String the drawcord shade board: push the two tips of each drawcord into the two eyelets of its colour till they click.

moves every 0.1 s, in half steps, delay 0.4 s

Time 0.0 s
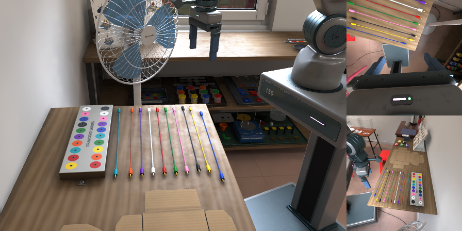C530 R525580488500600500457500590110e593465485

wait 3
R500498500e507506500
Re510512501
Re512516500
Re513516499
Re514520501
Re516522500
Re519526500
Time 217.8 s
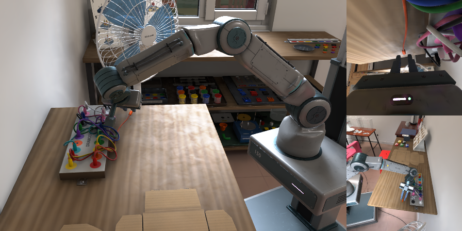C530 R468629488512571569401500517019e541560473

hold
R499504498498500501482
hold
hold
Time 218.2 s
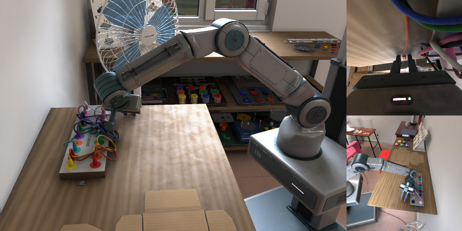C530 R468633488513571569401501517019e540562473

hold
hold
hold
R500498500
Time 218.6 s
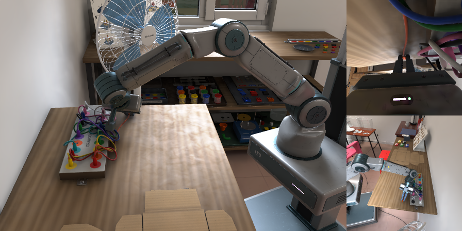C530 R468633488512571569401500517009e540562473

R500492500
R497478495498502504500
R493466485492508510500
R482460467480518521500
R470456450469528533500
R459454433455538546500
R451452420447546556500
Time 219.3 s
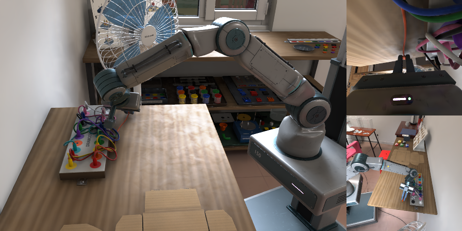C530 R468630487512572568402499518009e540561473

R447454413443550560500
R445460407440552563500
R447468406438552564500
R447478406438554564500
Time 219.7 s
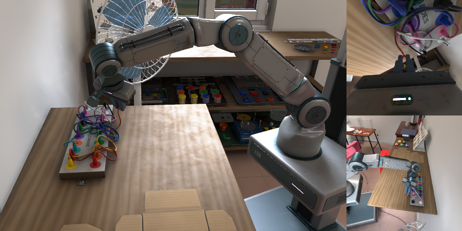C530 R461621475503589546411481542009e542559474

R448488410440552563500
R451496415443548560500
R460506426452540552500
R470512439462532542500
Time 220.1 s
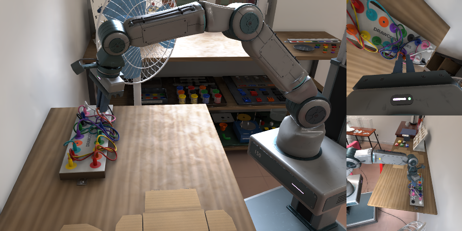C530 R449613457471595512445474580009e549552477

R480520460476522526500
R490526480487512513500
R496530493494504506500
R499528498
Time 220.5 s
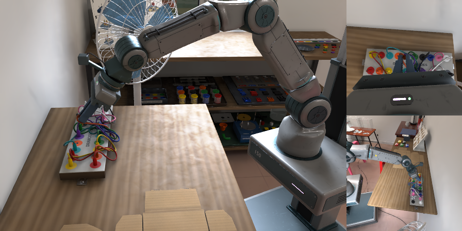C530 R440613440437577494482493598009e557545473

R500522500
R500516500
R500510500
hold
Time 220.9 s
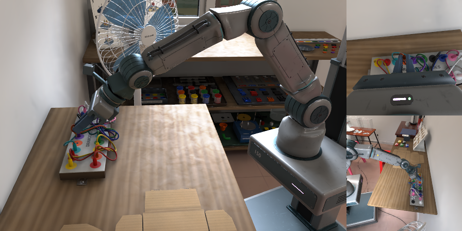C530 R438618436429570493491500600009e558546467

hold
hold
hold
R500504500
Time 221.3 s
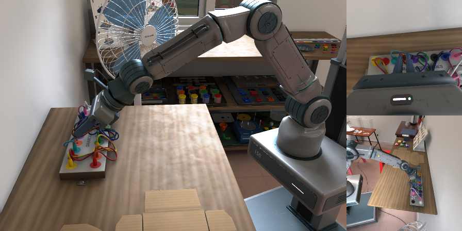C530 R438621436429570493490500600009e557547466

R500506500
R500508500
R500508500
R500510500
R499510498
R500512500499500498500
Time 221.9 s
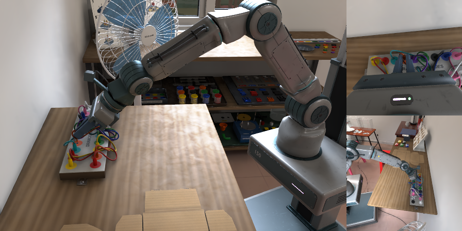C530 R438622436429570493490500600009e557547465

R500514500
hold
R500508500
R500508500
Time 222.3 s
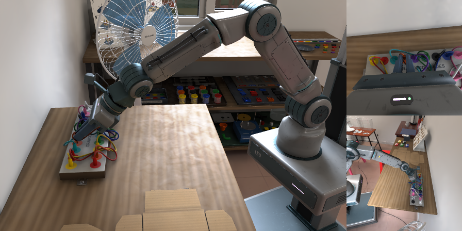C530 R438623436429570493490500600009e556547465

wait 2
R500514500501500497500
R500520500
R500524500501500495500
R500528500
R500528500
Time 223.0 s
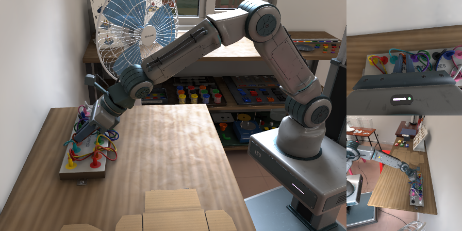C530 R438624436429570493490501600009e556548465

hold
R500524500500500493500
R500522500
R500514500500500496500
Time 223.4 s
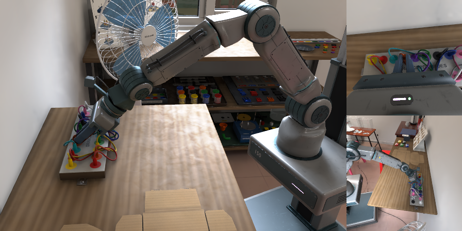C530 R438626436430571493490500600009e555548464

R500506500502502499500
R500500500
R500498500500500500500
R500496500
